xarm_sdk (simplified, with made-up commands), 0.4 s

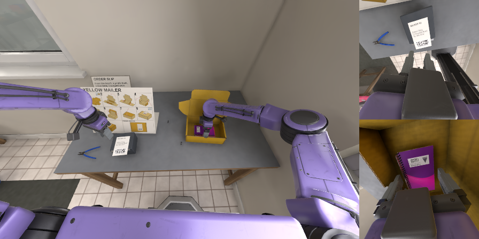R 560 -141 48, 0 0 -100, 100 -4 0, 94. L 397 350 221, 0 0 -100, -29 -96 0, 29. Base. Camera 125 3 695, 62 2 -79, 4 -100 0
right.set_servo_cartesian([559.9, -140.9, 47.7, -179.7, 0.0, 88.0])
right.set_gripper_position(850)
left.set_servo_cartesian([396.9, 349.5, 221.3, -179.9, -0.2, -17.0])
left.set_gripper_position(261)
base.move(0.0, 0.0, 0.0)

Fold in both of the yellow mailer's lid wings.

right.set_servo_cartesian([556.7, -169.5, 136.2, -179.8, -1.8, 87.7])
right.set_gripper_position(650)
left.set_servo_cartesian([412.0, 273.2, 244.0, -179.9, -1.8, -29.6])
left.set_gripper_position(288)
